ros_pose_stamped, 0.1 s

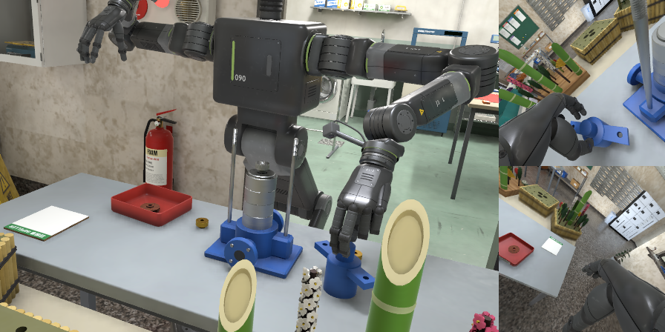R 291 -339 323, 0 0 -100, 100 0 0, 96, tips 15 -12 123, 21 106 124, 4 106 125, -13 107 122, -28 104 102. L 479 433 98, 0 0 -100, -100 0 0, 44, tips 15 -17 124, 24 -77 125, 6 -77 125, -10 -40 66, -21 -39 60. Base. Camera 1184 612 455, -83 -45 -31, -50 86 7
right_pose: {position: {x: 0.2907, y: -0.3388, z: 0.3235}, orientation: {x: 0.707, y: 0.707, z: 0.000, w: 0.000}}
right_gripper: {position: 0.0960}
right_thumb: {thumb_x: 0.0150, thumb_y: -0.0121, thumb_z: 0.1231}
right_index: {index_x: 0.0211, index_y: 0.1056, index_z: 0.1242}
right_middle: {middle_x: 0.0040, middle_y: 0.1063, middle_z: 0.1253}
right_ring: {ring_x: -0.0125, ring_y: 0.1067, ring_z: 0.1216}
right_little: {little_x: -0.0281, little_y: 0.1044, little_z: 0.1022}
left_pose: {position: {x: 0.4788, y: 0.4331, z: 0.0976}, orientation: {x: 0.707, y: -0.708, z: 0.000, w: 0.000}}
left_gripper: {position: 0.0443}
left_thumb: {thumb_x: 0.0146, thumb_y: -0.0174, thumb_z: 0.1240}
left_index: {index_x: 0.0241, index_y: -0.0765, index_z: 0.1254}
left_middle: {middle_x: 0.0063, middle_y: -0.0768, middle_z: 0.1255}
left_ring: {ring_x: -0.0098, ring_y: -0.0399, ring_z: 0.0659}
left_little: {little_x: -0.0214, little_y: -0.0390, little_z: 0.0595}
base: {forward: 0.0000, left: 0.0000, turn_left: 0.000}

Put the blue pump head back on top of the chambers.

right_thumb: {thumb_x: 0.0149, thumb_y: -0.0120, thumb_z: 0.1231}
left_pose: {position: {x: 0.4783, y: 0.4336, z: 0.0826}, orientation: {x: 0.707, y: -0.708, z: -0.001, w: 0.000}}
left_gripper: {position: 0.0457}
left_thumb: {thumb_x: 0.0145, thumb_y: -0.0165, thumb_z: 0.1239}
left_index: {index_x: 0.0241, index_y: -0.0772, index_z: 0.1253}
left_middle: {middle_x: 0.0063, middle_y: -0.0774, middle_z: 0.1254}
left_little: {little_x: -0.0212, little_y: -0.0389, little_z: 0.0595}
base: {forward: 0.0000, left: 0.0001, turn_left: 0.000}
